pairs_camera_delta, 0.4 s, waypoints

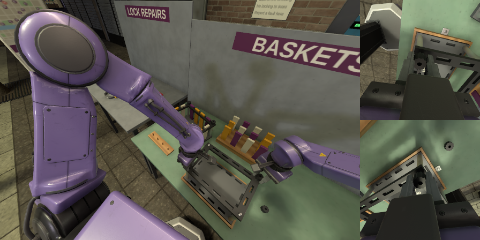R 340 240 509, 0 71 71, 40 65 -65, 25. L 39 205 547, 0 71 71, 66 -53 53, 25. Base. Camera 1505, 0 -71 -71

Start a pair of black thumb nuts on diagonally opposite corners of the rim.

R: position x=+0 y=+3 z=+3 rotation rx=-0.1 ry=+0.1 rz=+0.2 grip=-25 | L: position x=+0 y=+3 z=+3 rotation rx=+0.0 ry=+0.7 rz=+0.7 grip=-10 | base forward=+1 left=+0 turn_left=+0.0
